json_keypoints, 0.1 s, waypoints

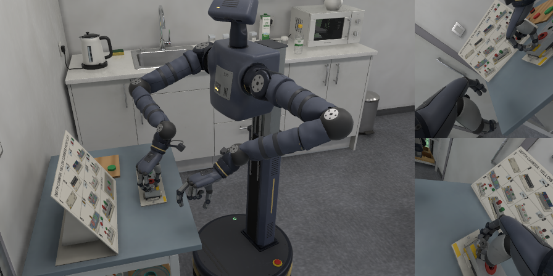R 494 89 63, 0 0 -100, 96 27 0, 19, tips 14 27 124, 24 59 126, 6 64 125, -10 40 66, -22 39 60. L 439 329 122, 34 10 -94, -89 36 -29, 66, tips 15 -6 125, 24 -87 125, 7 -87 125, -10 -40 66, -21 -39 59. Base. Camera 873 1213 897, -43 -77 -48, -87 50 -2
{"right": {"points": [494.1, 88.7, 182.7, 475.1, 83.5, 62.7, 512.9, 94.3, 62.7], "thumb": [14.2, 27.2, 124.3], "index": [24.1, 59.5, 125.9], "middle": [6.1, 63.6, 125.5], "ring": [-9.9, 39.8, 65.8], "little": [-21.6, 39.1, 59.8]}, "left": {"points": [398.0, 317.4, 234.2, 400.7, 344.1, 109.7, 476.9, 313.5, 134.3], "thumb": [15.3, -6.1, 124.5], "index": [24.1, -86.8, 125.4], "middle": [6.9, -86.8, 125.4], "ring": [-9.8, -40.1, 65.6], "little": [-21.2, -38.7, 59.4]}, "base": [0.0, 0.0, 0.000]}

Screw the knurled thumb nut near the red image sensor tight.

{"right": {"points": [494.4, 88.9, 182.6, 483.9, 88.9, 62.6, 504.8, 89.3, 62.6], "thumb": [16.7, 48.8, 117.3], "index": [22.1, 51.1, 121.7], "middle": [5.6, 51.6, 120.4], "ring": [-9.9, 40.3, 63.3], "little": [-20.6, 39.1, 57.8]}, "left": {"points": [397.3, 317.2, 234.5, 400.0, 344.0, 109.9, 476.3, 313.4, 134.5], "thumb": [15.4, -6.4, 124.5], "index": [24.0, -86.2, 125.3], "middle": [6.8, -87.0, 125.4], "ring": [-9.8, -40.2, 65.8], "little": [-20.9, -38.7, 59.5]}, "base": [0.1, 0.0, -0.001]}
